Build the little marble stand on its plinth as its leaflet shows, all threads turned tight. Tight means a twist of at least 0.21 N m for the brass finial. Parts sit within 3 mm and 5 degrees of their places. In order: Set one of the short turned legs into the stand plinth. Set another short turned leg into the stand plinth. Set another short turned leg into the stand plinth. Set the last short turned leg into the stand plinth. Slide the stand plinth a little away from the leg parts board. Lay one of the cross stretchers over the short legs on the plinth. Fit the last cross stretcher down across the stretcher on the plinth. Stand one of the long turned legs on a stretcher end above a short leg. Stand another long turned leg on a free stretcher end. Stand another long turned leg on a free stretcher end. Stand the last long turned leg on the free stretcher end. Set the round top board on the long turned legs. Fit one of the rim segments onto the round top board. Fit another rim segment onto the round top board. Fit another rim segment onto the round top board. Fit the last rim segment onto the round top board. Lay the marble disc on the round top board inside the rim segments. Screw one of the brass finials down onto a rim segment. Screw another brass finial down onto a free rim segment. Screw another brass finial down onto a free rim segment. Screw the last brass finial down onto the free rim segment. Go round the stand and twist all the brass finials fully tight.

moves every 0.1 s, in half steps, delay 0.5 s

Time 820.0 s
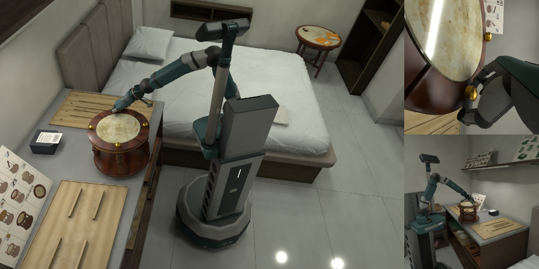C545 R416756542459580544426500433012t518527607i519564608m506543567e532667545

R500502500480522487500
R498502502480524489500
R498502502480524489500t503512493m500501499
R500502502480526489500
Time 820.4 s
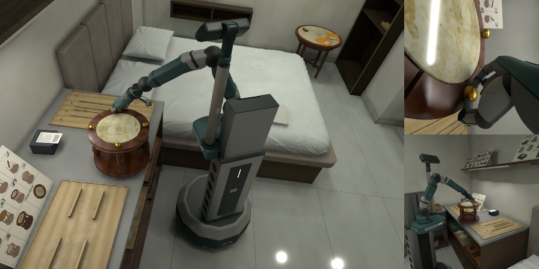C545 R416757541472588539419500441012t516527608i519563608m506544564e531668546

R501502504479528491500
R501502504479530491500
R501502504479530491500
R499502504479530493500
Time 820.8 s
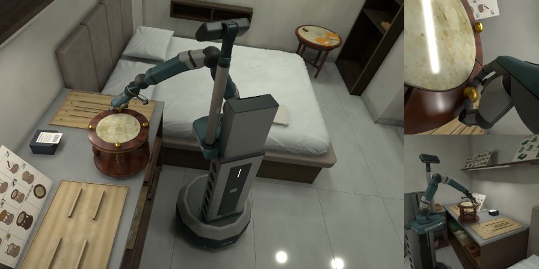C545 R417757541483594531412499453012t515526608i519563608m506544563e529669546

R501502506479532495500
R501502506477532497500
R501502508477534497500t503512493i501487494
R501502508477534497500
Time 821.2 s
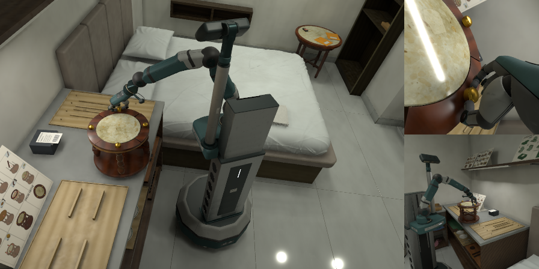C545 R417757541494598518404500471013t514526608i519563608m506545562e527669546

R501502510478532499500
R503500510478532501500
R503500510478530503500
R503500510486520502500
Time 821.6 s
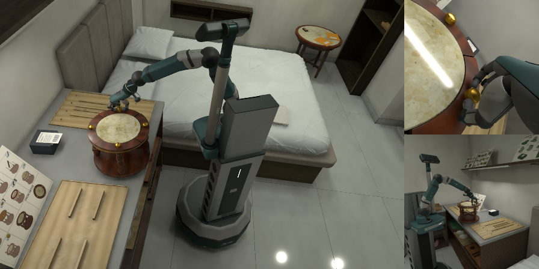C545 R417757540499600501400499496012t518527607i519563608m506545562e527670547

hold
hold
R500500502500500500500
hold
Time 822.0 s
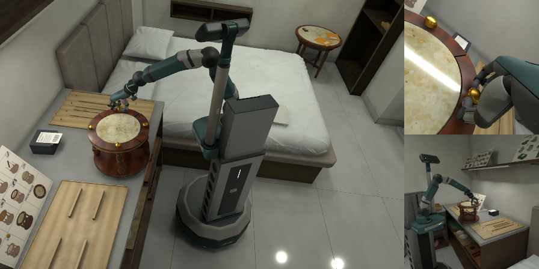C545 R417758539497599485402500518010t519529606i518562607m506545562e528669547

R501500504t500509495
hold
Rt499508497i501490496
Rt499503498i500496498
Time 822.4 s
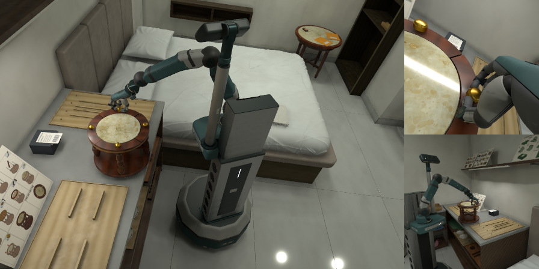C545 R417758539496599484402500521010t519529606i518562608m506545562e528669547

R501500508498504498500t500499500i500501500
Rt500497501i500502500
Rt500495500i500503499
R501500504t497491499i499509499m500499504
R500500502t496492498i498510499m500498507
Rt497495499i499507500m500499508
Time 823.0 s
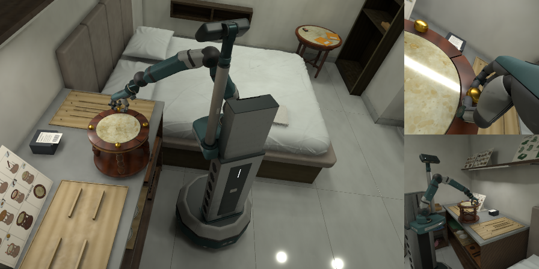C545 R417757539496599484402499520010t519529607i518563608m506545562e528669547

Rt499500500i500502500m500499507
Ri500499500m500500505
hold
Rt500499500i500501500
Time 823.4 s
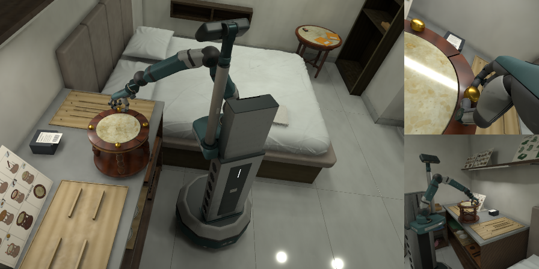C545 R417757541496598483402500522022t518520606i517572607m506544566e528669548

R500492500t500499500i500501500m500500501
R502482500t499497500i499504500
R504464499t499491509i499513514
R510448501t499487516i499511516
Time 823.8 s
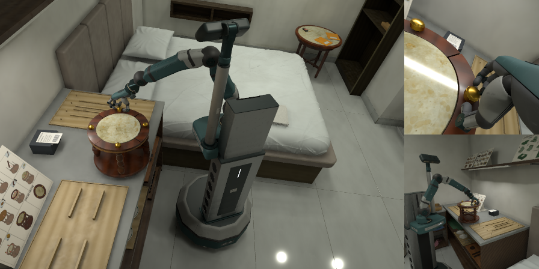C545 R417757540496598483402500522023t517520606i517574607m506543573e528669547

R535440503t500487515
R565444505t499492509i500504505
R585446505
R589448504
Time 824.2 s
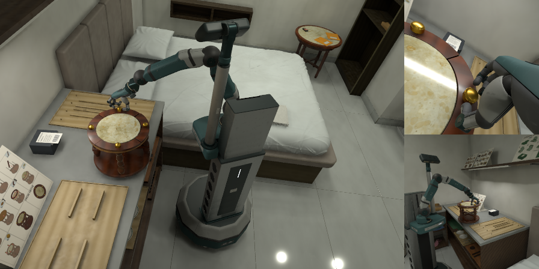C545 R418754540497598483402500522029t516517608i516579611m506543574e530668547

R579456503
R567464503500500498500
R547476502
R530484500
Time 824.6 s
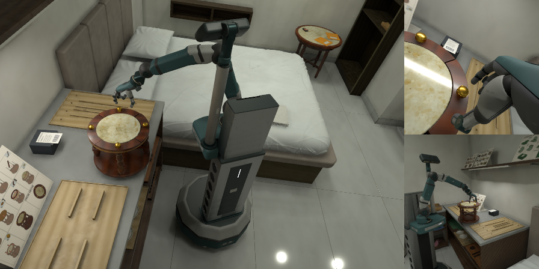C545 R429742541496598483402500522047t515504623i515589624m506543574e544662548

R514494500500500498500
hold
R500500500
hold
